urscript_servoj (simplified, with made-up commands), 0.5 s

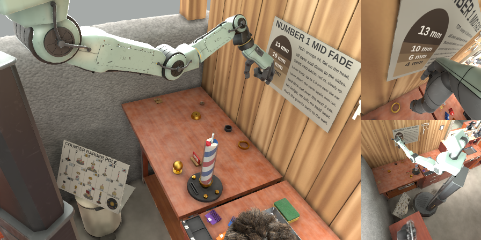R joints 17 56 49 -32 -84 70, 804 -330 1179, 14 0 -99, 5 -100 1, 47, tips 19 11 149, 19 101 150, 8 52 89, -13 49 80. Torso joints 831. Base. Camera -323 -575 1836, 68 37 -64, 51 -86 5
servoj([0.3031, 0.9801, 0.8512, -0.5614, -1.4689, 1.2184])
rq_move(152)
set_thumb([0.019, 0.011, 0.149])
set_index([0.019, 0.101, 0.150])
set_middle([0.008, 0.052, 0.089])
set_ring([-0.013, 0.049, 0.080])
set_torso([0.831])
set_base([0.000, 0.000, 0.0000])

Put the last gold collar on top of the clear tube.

servoj([0.3033, 0.9825, 0.8546, -0.5608, -1.4736, 1.2153])
set_thumb([0.019, 0.010, 0.149])
set_ring([-0.013, 0.049, 0.079])
set_torso([0.787])
set_base([0.000, 0.000, 0.0004])
